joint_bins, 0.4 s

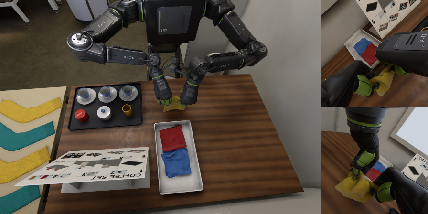R joints 94 39 -108 127 36 -65 96, 449 -56 132, 10 17 -98, 97 20 14, 0, tips 14 37 125, 20 52 126, 3 50 126, -13 47 122, -28 49 110. L joints 79 26 -79 105 67 -84 65, 448 11 134, -32 -4 -95, -92 25 30, 0, tips 17 -38 124, 20 -53 125, 5 -50 125, -12 -47 122, -28 -49 110. Torso joints 391. Base. Camera 811 -138 802, -44 5 -90, 9 100 1

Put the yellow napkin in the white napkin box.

128 127 128 130 128 125 130 0 128 128 128 128 128 128 128 128 128 128 128 128 128 128 128 128 130 128 131 128 128 129 0 128 128 128 128 128 128 128 128 128 128 128 128 128 128 128 128 154 111 128
